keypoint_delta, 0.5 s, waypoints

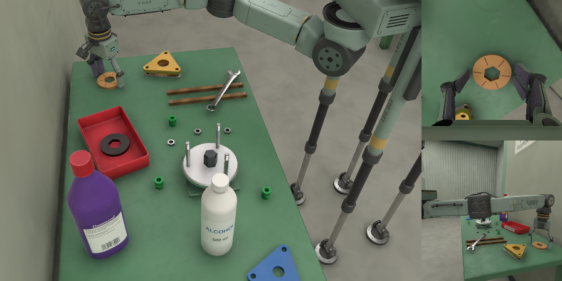R -298 796 1003, 0 100 0, -79 0 61, 88. Base. Camera 816, 1 73 68, 100 -2 0

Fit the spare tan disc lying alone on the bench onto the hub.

R500504501486500512515500490 B500500500
